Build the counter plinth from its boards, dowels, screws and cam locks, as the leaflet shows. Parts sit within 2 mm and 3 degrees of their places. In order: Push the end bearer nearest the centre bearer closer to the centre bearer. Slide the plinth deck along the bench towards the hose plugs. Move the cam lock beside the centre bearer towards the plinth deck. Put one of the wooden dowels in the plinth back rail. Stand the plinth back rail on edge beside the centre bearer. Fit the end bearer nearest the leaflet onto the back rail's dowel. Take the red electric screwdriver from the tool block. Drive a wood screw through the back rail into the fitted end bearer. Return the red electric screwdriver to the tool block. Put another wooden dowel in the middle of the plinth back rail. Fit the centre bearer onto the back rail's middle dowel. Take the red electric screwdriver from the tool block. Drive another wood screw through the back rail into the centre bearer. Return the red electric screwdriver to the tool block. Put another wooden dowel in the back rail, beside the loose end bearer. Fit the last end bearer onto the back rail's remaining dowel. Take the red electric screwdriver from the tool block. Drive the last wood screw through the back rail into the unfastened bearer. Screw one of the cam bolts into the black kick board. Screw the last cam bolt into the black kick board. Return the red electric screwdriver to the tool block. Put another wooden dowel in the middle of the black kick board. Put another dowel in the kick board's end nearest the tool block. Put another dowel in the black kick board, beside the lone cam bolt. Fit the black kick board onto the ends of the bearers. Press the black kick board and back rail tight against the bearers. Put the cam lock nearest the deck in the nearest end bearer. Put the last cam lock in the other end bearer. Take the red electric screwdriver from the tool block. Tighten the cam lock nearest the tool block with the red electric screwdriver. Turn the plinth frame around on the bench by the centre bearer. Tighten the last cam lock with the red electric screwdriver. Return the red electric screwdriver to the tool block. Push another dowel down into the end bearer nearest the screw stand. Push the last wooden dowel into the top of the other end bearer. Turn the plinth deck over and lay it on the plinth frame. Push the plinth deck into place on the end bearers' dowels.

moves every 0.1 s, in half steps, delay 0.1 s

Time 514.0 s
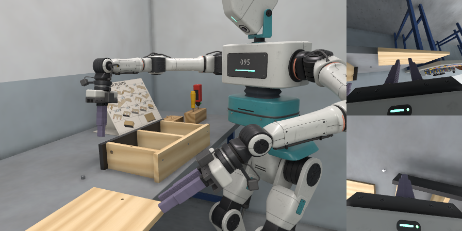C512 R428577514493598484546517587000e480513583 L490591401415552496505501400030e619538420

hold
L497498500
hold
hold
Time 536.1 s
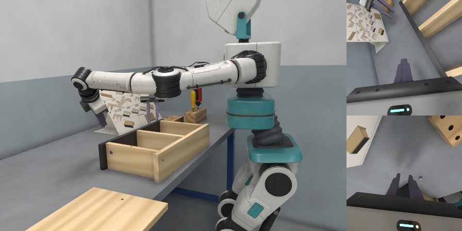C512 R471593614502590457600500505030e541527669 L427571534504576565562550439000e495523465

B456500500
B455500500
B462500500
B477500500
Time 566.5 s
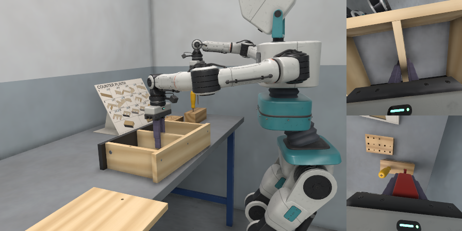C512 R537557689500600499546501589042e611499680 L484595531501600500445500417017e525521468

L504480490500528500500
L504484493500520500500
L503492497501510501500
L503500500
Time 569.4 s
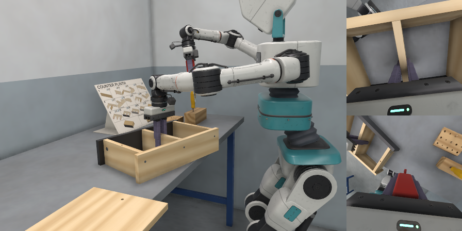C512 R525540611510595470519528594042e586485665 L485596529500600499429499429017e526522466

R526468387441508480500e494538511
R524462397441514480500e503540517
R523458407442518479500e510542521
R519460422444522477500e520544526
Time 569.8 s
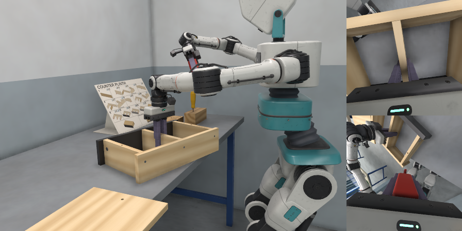C512 R530534587519571432532561572042e584493667 L485596529499600499429499429017e526522466

R513464436445526476500
R506472452448530473500
R499480467452534472500
R492494483455536472500
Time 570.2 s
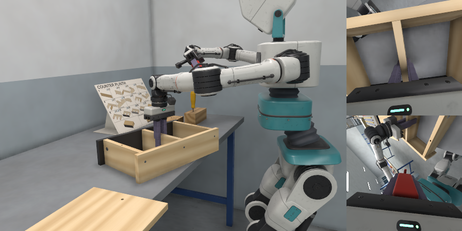C512 R533527573511531406560574531042e591507675 L485596529499600499429499429017e526522466

R487510496458538469500
R484528510461538469500
R482546521465540467500
R481568535469540466500e555546513
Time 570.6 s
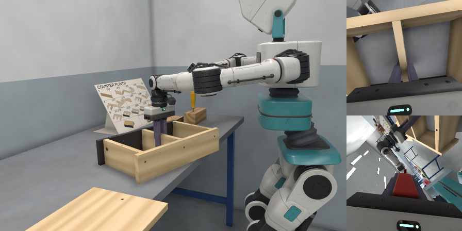C512 R530531573489504401578562494042e599517679 L485596529499600500429499429017e526522466

R483584545473540465500e554540509
R486592548478538466500e551538506
R490594549482534470500e541534502
R496596549486530472500e534528500
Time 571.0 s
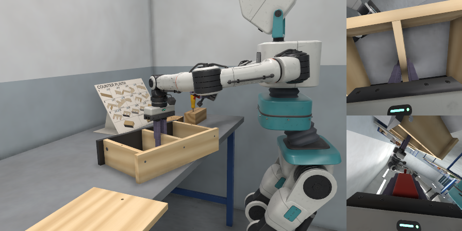C512 R526551583460492409584536460042e611527681 L485596529499600500429499429017e526522466

R498598549486528472500e527526499
R501598550489528472500e523522497
R505598551492526475500
R510598550493524476500
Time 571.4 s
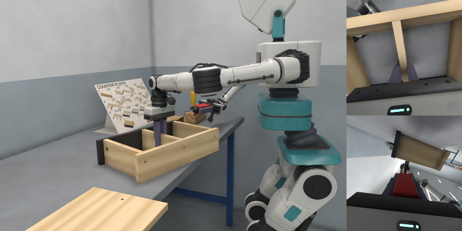C512 R525573594439494421578513439042e617533681 L485596529499600500429499429017e526522466

R508592545493522476500
R507556527496514484500
R503518508
hold
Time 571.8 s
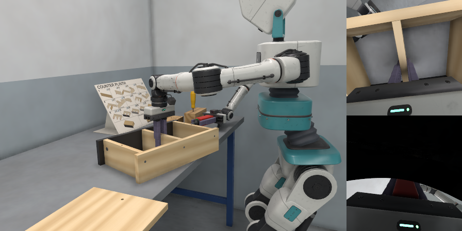C512 R527589602429500430570500429042e620537680 L485596529499600500429499429017e526522466

hold
hold
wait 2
R503496500
hold
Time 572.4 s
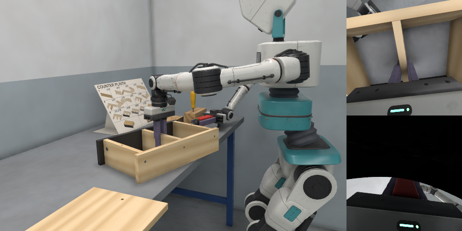C512 R527589602429500429571501429042e620537680 L485596529499600500429499429017e526522466

hold
hold
R501498499
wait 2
R492500491
R483502483
R483502483
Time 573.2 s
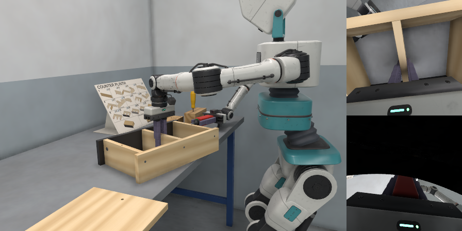C512 R526589601429500429571501429042e620538680 L485596529499600500429499429017e526522466

R487500487499500499500
R492500491
R494498494
R497498497
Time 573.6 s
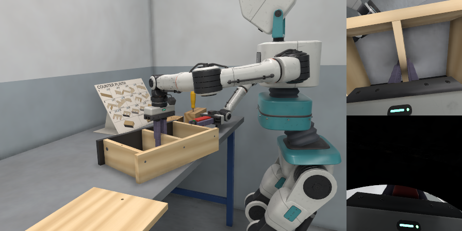C512 R523589598429499429571500429042e617540679 L485596529499600500429499429017e526522466

hold
hold
hold
R500498497
R497498494
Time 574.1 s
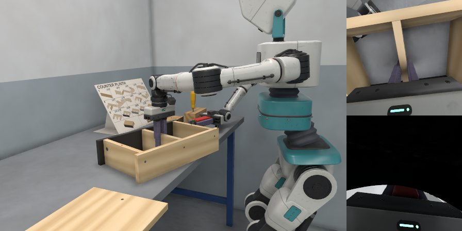C512 R522589597429499429571500429042e617541678 L485596529499600500429499429017e526522466

R496498493
R496498496e503508497
R494498494 L506494503
R493498490 L508494506
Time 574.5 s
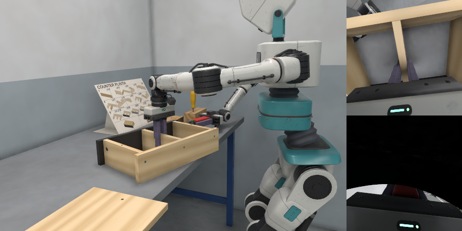C512 R521589597429500429571500429042e617541678 L485596529499600500430499429017e526522466

R492496489 L510494507
R493496487 L511494511
R493496484 L514494514
R492496483 L517494517
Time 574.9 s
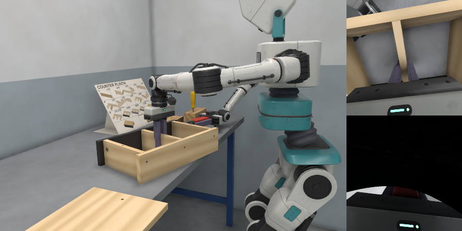C512 R520589596428500430570500428042e617542678 L485596529499600499431499428017e526522466

R492496480 L518494521
R490496479 L520494523
R489496474 L521494524
R490496470 L521494527
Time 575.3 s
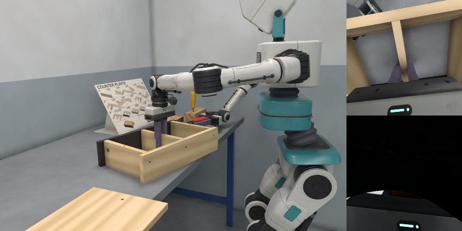C512 R519589597427499431569500427042e617543677 L486596529499600499433499426017e526522466

hold
R493496470
L520494528
hold
hold
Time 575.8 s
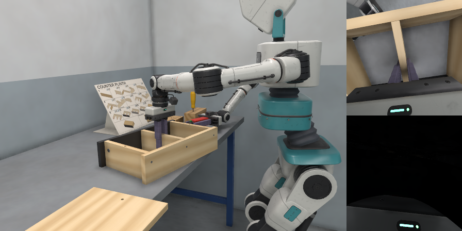C512 R519589597426499432568499426042e617544677 L486596529499600499434499425018e526522465

hold
hold
R494496469503490500500
R493496467
R490496465
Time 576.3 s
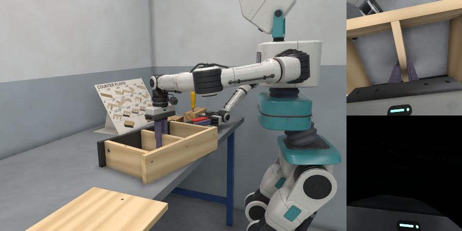C512 R519589597426499432568500426042e617544677 L486596529499600499434499425018e526522465

hold
R492496463
R493496462
R493496462
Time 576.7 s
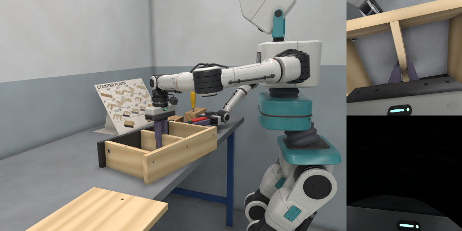C512 R518589597426499433567498426042e616545677 L486596528499600499434499425018e526522465

R493496459
hold
hold
R495496458
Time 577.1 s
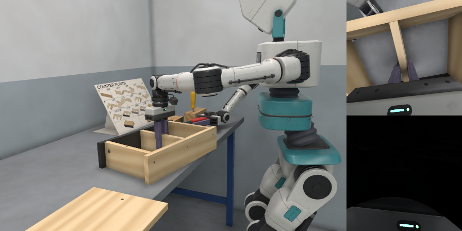C512 R517589597425499434566497425042e616545677 L486596528499600499434499425018e526522465

R493496456
hold
R496496456
R495496455
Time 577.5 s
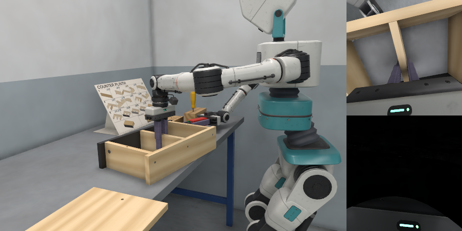C512 R517589596425499434566496425042e616545676 L486596528499600499434499425019e526522465

hold
hold
hold
R503494460e484506496 L518492533
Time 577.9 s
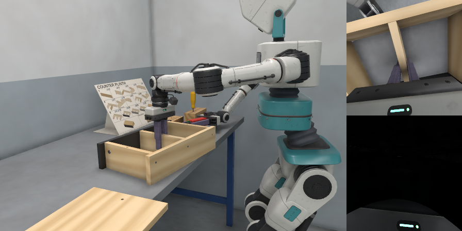C512 R516589596424499435565494424042e616546676 L486596527499600499434499424019e526522465

R507494465e492506497 L515492527
R516496470 L513492524
R521496479 L510492518
R524496493e504490504 L506490514
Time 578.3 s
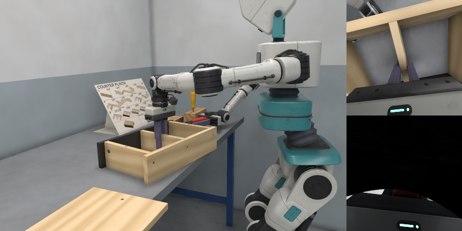C512 R519589596427499432568500427042e618546677 L486596528500600499432499426018e526522465

R524496504e516492504 L503490508
R514496509 L501490501
L497488494
hold
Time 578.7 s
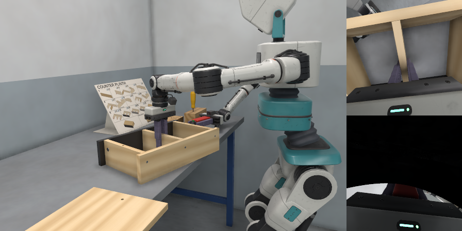C512 R522589597430500429571500430042e621544677 L486596528500600499430499429017e526522465

hold
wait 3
R503500500
hold
hold
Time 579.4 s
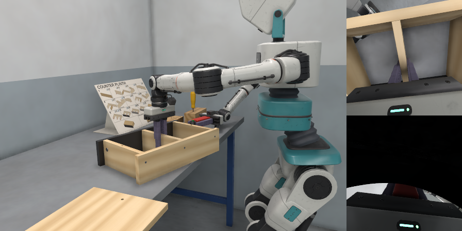C512 R522589597429500429571500429042e621544677 L485596527500600499429499429017e526522465

hold
R503462503e517484506
R508428509
R525436528
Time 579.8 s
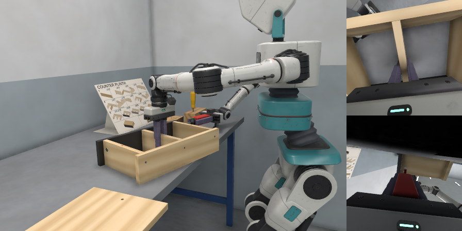C512 R523582598429500429571500429042e624540679 L485596528500600499430499429017e526522465

R538460552
R549482567
R552494570
R552498570
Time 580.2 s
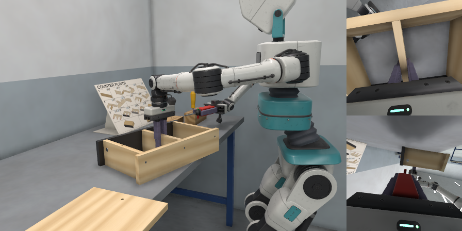C512 R532577611429500429571500429042e633528682 L485596528500600499429499429017e526522465

R551498571
R553500571
R549500567
R530500541
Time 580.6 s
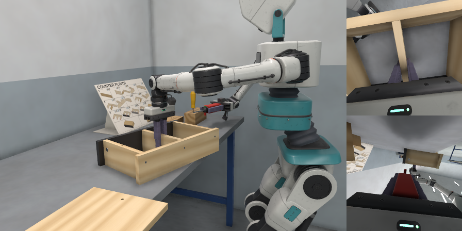C512 R543576627429500429571500429042e638519682 L485596528500600499429499429017e526522465

R510500513
hold
hold
L501480501
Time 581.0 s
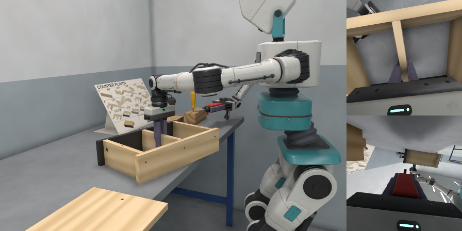C512 R544577628429500429571500429042e638518682 L485596528500600499429499429017e526522465

L501472501501502499500
L500470500500508500500
L501476499499516501500
L503482500500524500500
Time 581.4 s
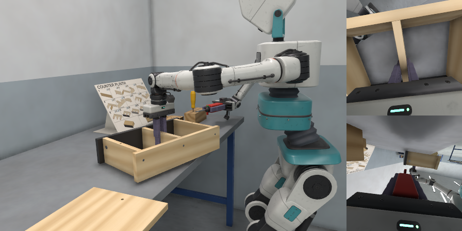C512 R544577628429500429571500429042e638518682 L485593528500600500426500432017e526521465

L503486500500530500500
L501486501500530500500
L503486500499530501500
L503486500500530503500
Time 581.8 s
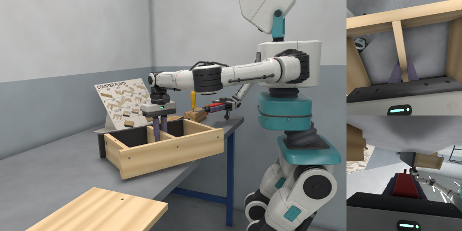C512 R544577628429500429571500429042e638518682 L485593528501600500411500454017e526520465

L503488500501530501500
L501488501500530500500
L501486501499530499500
L501486501499530501500
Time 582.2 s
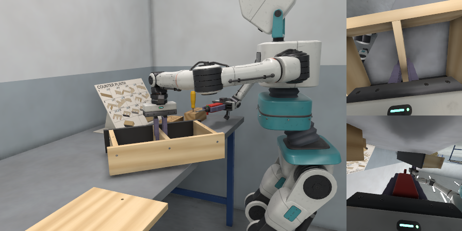C512 R544577628429500429571500429042e638518682 L485593528501600500403500475017e526521465

L503486500500530503500
L503486500501530501500
L503486500500530500500
L501488501500530500500
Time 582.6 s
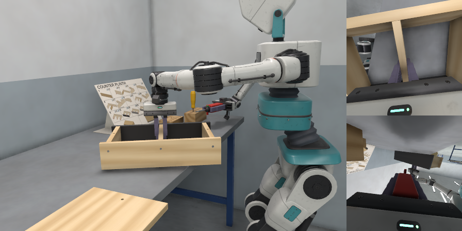C512 R544577628429500429571500429042e638518682 L486593528500600500400500500017e526520464

L501488501499530501500
L501486501499530501500
L501486499500530500500
L501486499500530500500
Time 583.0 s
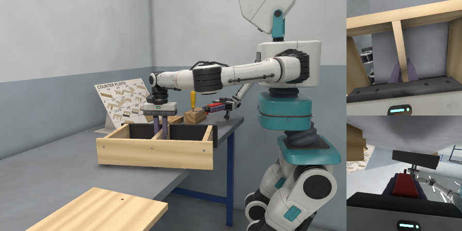C512 R544577628429500429571500429042e638518682 L486593528500600500403500525017e526520465

L503486500500530500500
L501486501500530503500
L501486501500530503500
L500488500500530500500e500494500
